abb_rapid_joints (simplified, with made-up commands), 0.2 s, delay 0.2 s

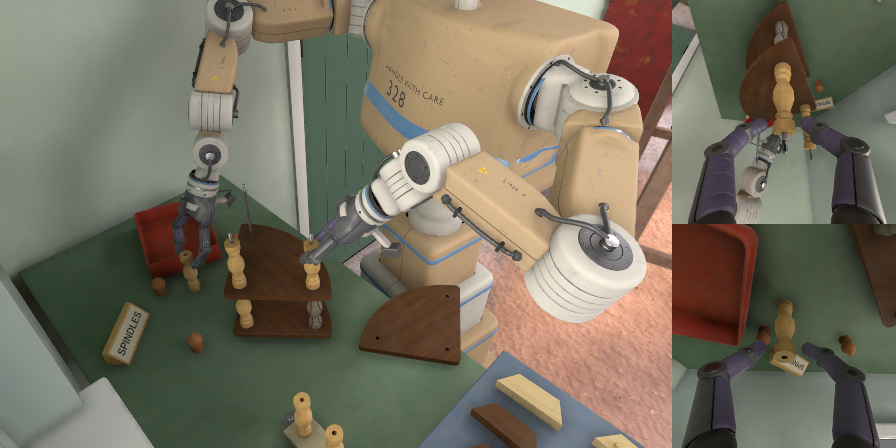R joints 96 16 -124 80 -44 -11 55, 544 -171 97, 42 8 -91, -17 98 1, 40, tips 0 -29 146, 0 28 146. L joints 80 39 -71 128 -69 -18 24, 389 84 241, 34 -54 -77, 84 54 0, 38, tips 0 27 146, 0 -27 147. Torso joints 514. Base. Camera 687 590 802, -42 -62 -66, -83 56 0
T_ROB_R: MoveAbsJ [95.8,15.6,-123.6,79.5,-44.3,-10.6,55.4], v10, fine, tool0;
T_ROB_R: g_MoveTo 40.1;
T_ROB_R: Set_thumb [0.0,-28.6,146.1];
T_ROB_R: Set_index [0.0,28.2,146.3];
T_ROB_L: MoveAbsJ [80.1,38.8,-70.9,127.9,-69.1,-18.3,24.3], v10, fine, tool0;
T_ROB_L: g_MoveTo 37.6;
T_ROB_L: Set_thumb [0.0,27.3,146.0];
T_ROB_L: Set_index [0.0,-26.9,146.7];
Set_torso [513.6];
Set_base [0.0,0.0,0.0];

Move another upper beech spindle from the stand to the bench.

T_ROB_R: g_MoveTo 40.3;
T_ROB_R: Set_thumb [0.0,-29.1,146.0];
T_ROB_R: Set_index [0.0,28.7,146.4];
T_ROB_L: MoveAbsJ [80.0,38.6,-70.9,127.5,-69.0,-18.4,23.9], v10, fine, tool0;
T_ROB_L: g_MoveTo 28.7;
T_ROB_L: Set_thumb [0.0,22.3,146.0];
T_ROB_L: Set_index [0.0,-21.9,146.7];
